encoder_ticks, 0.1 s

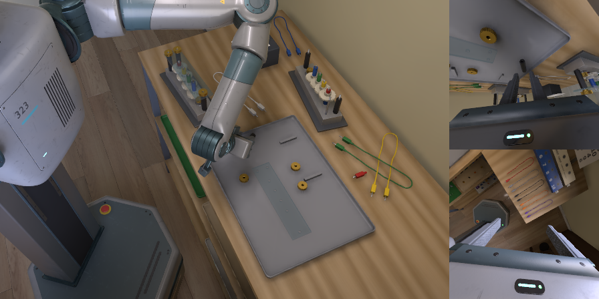R joints 22 131 -9 118 131 -87 16, 332 -503 1227, 0 0 -100, 0 -100 0, 128. L joints 90 23 -124 121 -110 106 -1, 488 268 843, 18 68 -71, -97 25 0, 29. Torso joints 701. Base. Camera 643 -458 1789, -17 57 -80, 97 26 -2
2298,3533,1948,3389,3540,1057,2225,128,3072,2310,637,3426,792,3258,2031,29,701,0,0,2048

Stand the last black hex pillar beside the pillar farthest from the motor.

2298,3533,1948,3389,3540,1057,2225,128,3067,2309,635,3421,789,3255,2030,29,701,0,0,2048
